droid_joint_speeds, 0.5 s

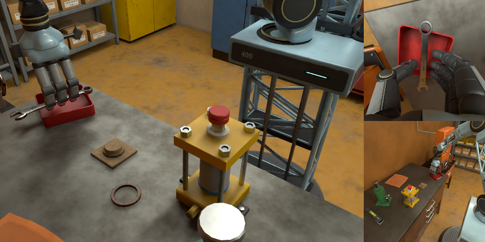R joints 50 36 21 101 -13 48 -98, 618 -362 954, 0 5 -100, 26 97 5, 30, tips 0 -28 176, 30 25 178, 0 25 178, -30 26 178. Torso joints 491. Base. Camera 1010 342 1398, -65 -49 -58, -61 79 0

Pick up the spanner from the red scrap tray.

[-0.04, 0.03, -0.03, -0.02, -0.04, -0.01, 0.04, 0.81, 0.000, 0.000, 0.000, 0.000, 0.000, 0.000, 0.000, 0.000, 0.000, 0.000, -0.002, 0.001, 0.000, 0.000, 0.000, 0.000]
